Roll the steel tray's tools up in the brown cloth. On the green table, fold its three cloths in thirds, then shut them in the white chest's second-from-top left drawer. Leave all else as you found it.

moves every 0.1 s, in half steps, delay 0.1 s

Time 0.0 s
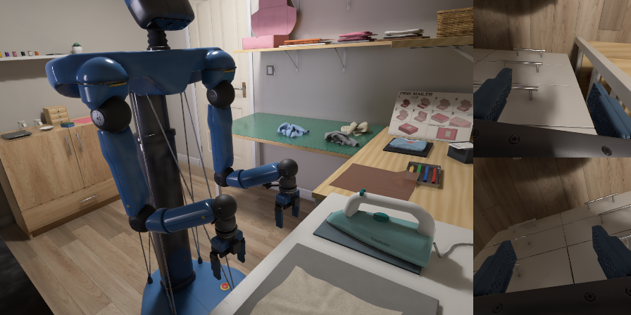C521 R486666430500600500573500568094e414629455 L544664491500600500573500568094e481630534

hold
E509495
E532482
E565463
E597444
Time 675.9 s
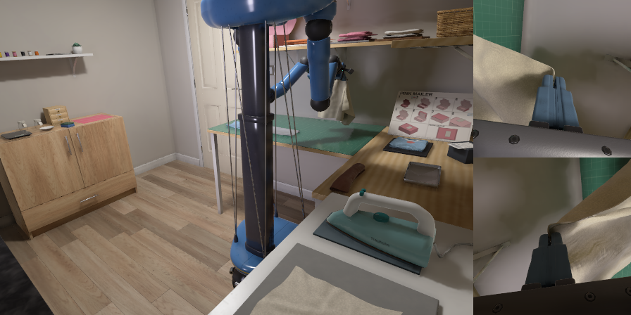C521 R671553711556551565467586461002e607568615 L639553738556552565533414539002e544565674

R508540530495500504500 L508542530494500505500
R506540526494500505500 L506538526494500505500
R505536522495500504500 L505534522495500504500
R502520512 L502522512
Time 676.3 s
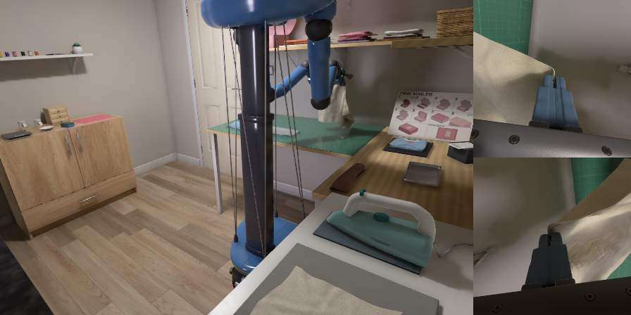C521 R673563719554556562463583457002e609567619 L642563746553557563537418543002e545564677

R500508500500500503500 L498508501
R496516483497500505500 L494516484495500504500
R490532469492500506500 L490532469492500506500
R487540464491500508500 L487540464491500508500
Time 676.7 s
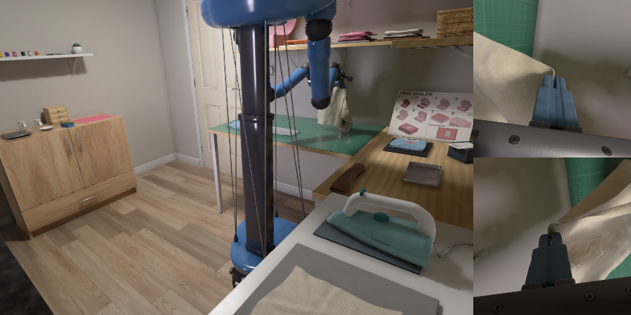C521 R673567718553559562461581456002e608567618 L641567745552559562538419545002e545565677

R487542464489500509500 L487542464491500508500
R489542465489500509500 L489542465491500508500
R489542465491500508500 L489542465489500509500
R489542465491500508500 L489542465489500509500
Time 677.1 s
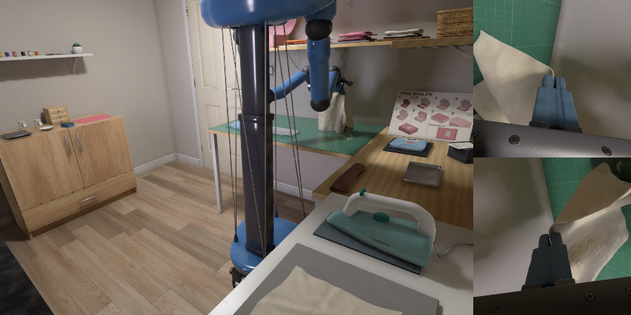C521 R670576710549566557457575450002e606569613 L639576737549566557543425550002e542566674

R486542465489500509500 L486542465489500509500
R483542465489500509500 L483544465489500509500
R480544464489500509500 L481544466489500509500
R479544466489500509500 L477544464489500509500
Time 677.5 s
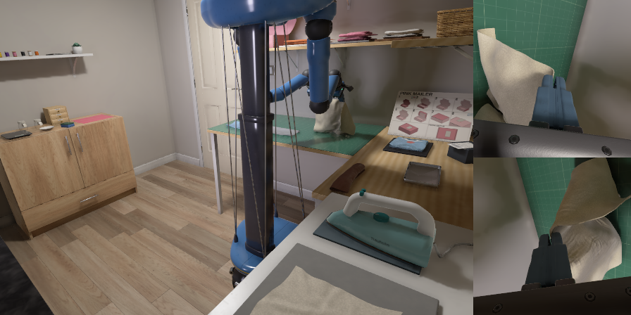C521 R667587702544574551451567444002e603571606 L635587729543574551548433557002e538568671

R479544466488500510500 L477544464489500509500
R479544466488500510500 L479544466489500509500
R477546464487500509500 L479544466488500510500
R477544464489500509500 L477544464488500510500
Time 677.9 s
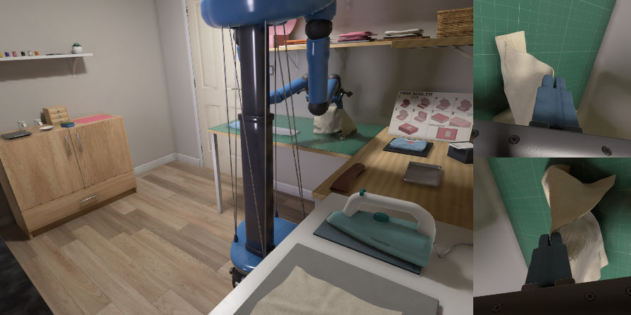C521 R663596695538580545447559439002e601571603 L631596722538580546552440561002e535569669

R477544464489500509500 L477544464489500509500
R477544464489500509500 L476544465489500509500
R476544465489500509500 L476544465489500509500
R476544465489500509500 L476544463489502509500
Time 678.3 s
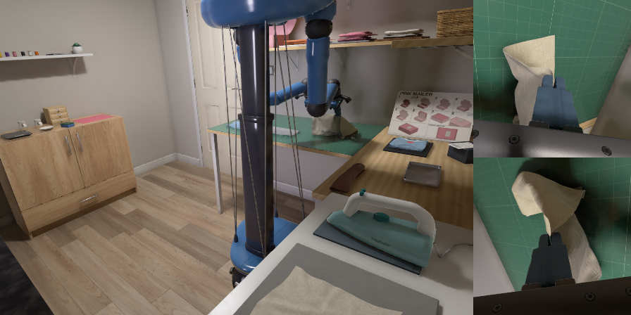C521 R658606687533586538444550435002e598572598 L626606714532586539556450566002e532570668

R474544464488500510500 L474544464488502510500
R472542461486500512500 L470542462486500512500
R468542459485500513500 L468542459486500512500
R464542457485500513500 L465542459485500513500
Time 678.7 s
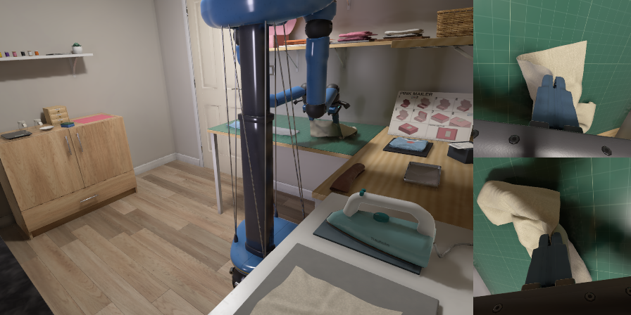C521 R651617678525593529440538430002e595572593 L619617705524592529560462570002e528571666

R464542457486498512500 L464542457485500513500
R464542457486498512500 L464542457485500513500
R464540457485500513500 L462542456485500513500
R464540457485500513500 L464538457485500510500
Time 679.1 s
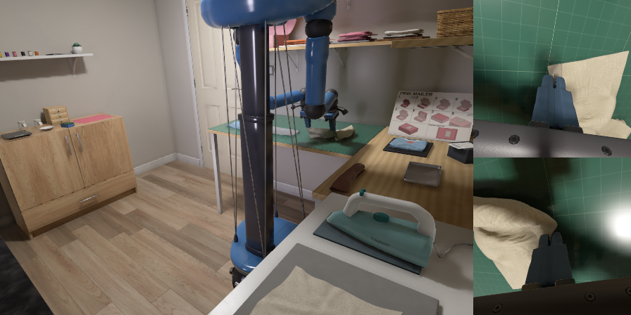C521 R644625670517596520438526426002e593572589 L612625697516597520563474573002e525571665

R464538457485500513500 L465536459486500512500
R465532459485500513500 L465534459485500513500
R468526462486500512500 L468528462486500512500
R468524462488500510500 L469524463488500510500
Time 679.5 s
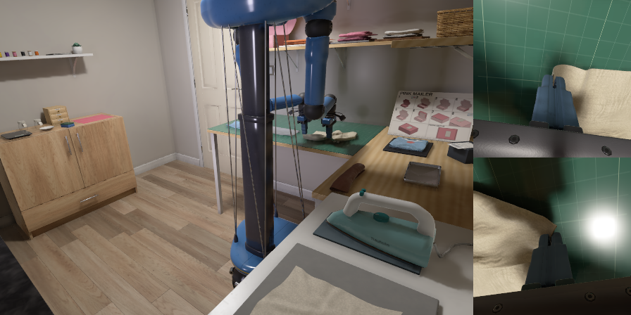C521 R635634659506600508436510424002e591572586 L603634686506600508565490575002e522572663

R468522462488500510500 L468522462486500512500
R468522462486500512500 L468522462486500512500
R470520465488500510500 L470520465488500510500
R482512479492500506500 L482512479
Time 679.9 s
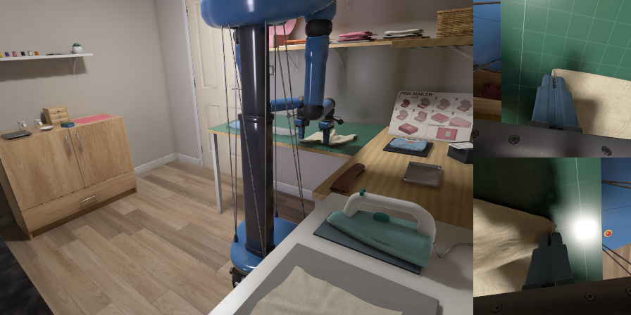C521 R628639651498600498435497424002e589572583 L596639678498600498565503576002e520572663

hold
hold
hold
hold
hold
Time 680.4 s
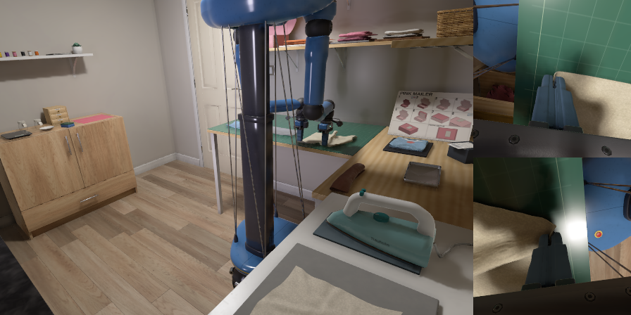C521 R627640649496600496435495424002e589572583 L595640676496600496565505576002e519572663

R499502498502500499500 L499504498
R499502498503500497514 L499506498502500499514
R499502498 L499504498503500497500
hold
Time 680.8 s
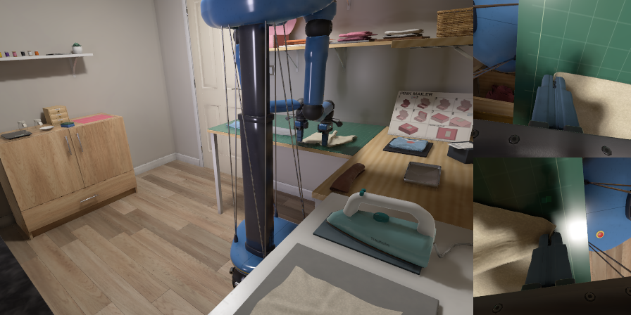C521 R627640649498600497435496424002e589572582 L595641676497600497565504576003e519572663

hold
hold
hold
R500500500500500500516 L500500500500500500516
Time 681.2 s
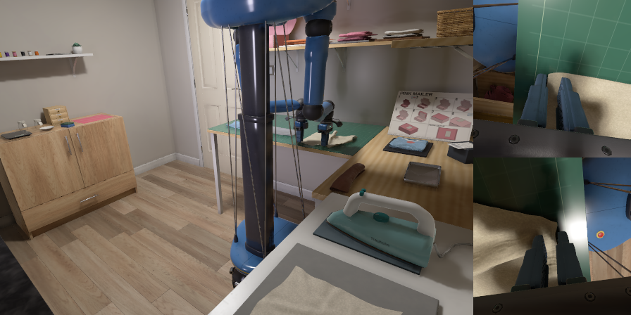C521 R626641649498600497435496424016e589572582 L595641676498600498565503576016e518572662

hold
hold
hold
R499496498 L499498498
R492488491503500497500 L490492488503500497500
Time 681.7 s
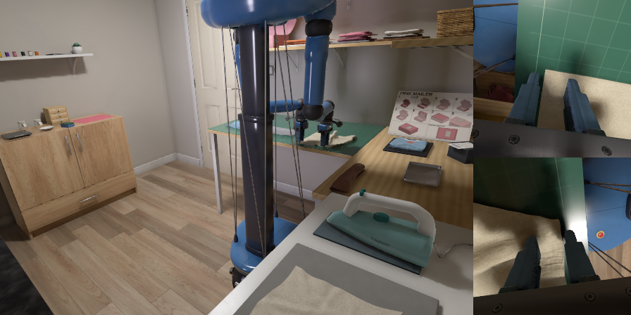C521 R626641649498600497435496424032e589572582 L595641676498600498565503576032e518572662

R485478486506498495500 L479486478505498496500
R493466495505488496500 L482478482503486497500
R505460509502476499500 L491474489502476499500
R515456521500470500500 L500470500500470500500
